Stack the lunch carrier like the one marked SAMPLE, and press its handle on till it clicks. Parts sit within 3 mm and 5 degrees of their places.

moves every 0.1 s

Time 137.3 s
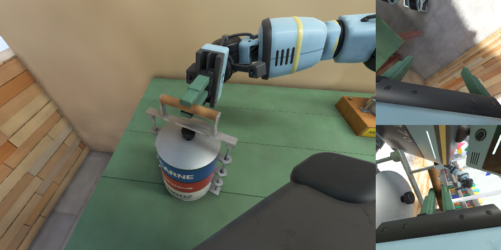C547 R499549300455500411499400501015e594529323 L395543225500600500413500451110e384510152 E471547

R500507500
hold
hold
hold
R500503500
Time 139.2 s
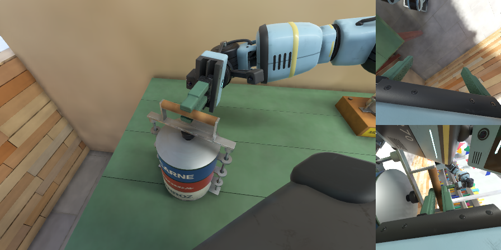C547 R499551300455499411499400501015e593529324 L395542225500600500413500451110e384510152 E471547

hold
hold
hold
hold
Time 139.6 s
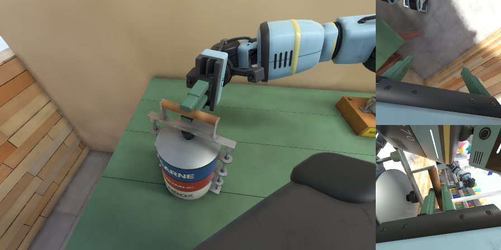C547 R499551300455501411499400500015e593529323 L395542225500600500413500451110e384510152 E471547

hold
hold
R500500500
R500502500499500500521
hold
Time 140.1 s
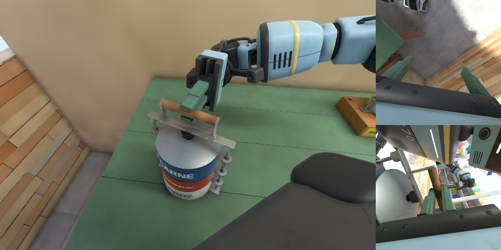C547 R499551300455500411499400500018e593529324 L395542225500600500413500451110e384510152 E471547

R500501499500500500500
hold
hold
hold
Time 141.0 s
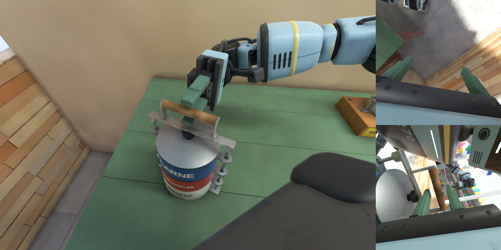C547 R500551302455500411499400500036e593529324 L395543225500600500413500451110e384510152 E471547

R511498521
R515498530
R517498535
R517497533
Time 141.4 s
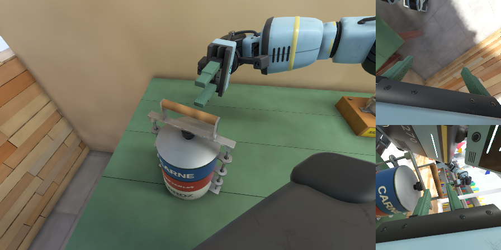C547 R506550315454500411499400500036e594530323 L395542225500600500413500451110e384510152 E471547

R512498524e497499501
R507499515e497499501
R503499507e499499500
Re499498500
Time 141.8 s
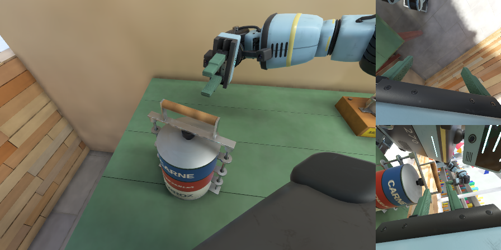C547 R509550320454500411499400500036e593530324 L394543225500600500413500451110e384510152 E471547

hold
hold
hold
hold
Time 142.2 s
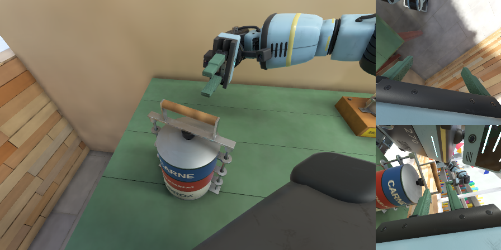C547 R509550320455500411499400500036e593530324 L394543225500600500413500451110e384510152 E471547

hold
hold
hold
hold
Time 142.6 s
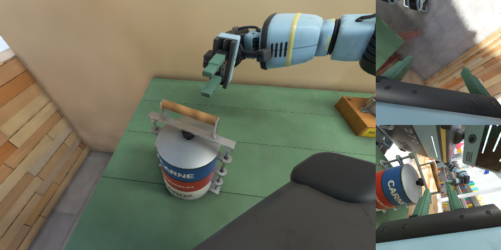C547 R509550320455500411499400500036e593530324 L394543225500600500413500451110e384510152 E471547

done
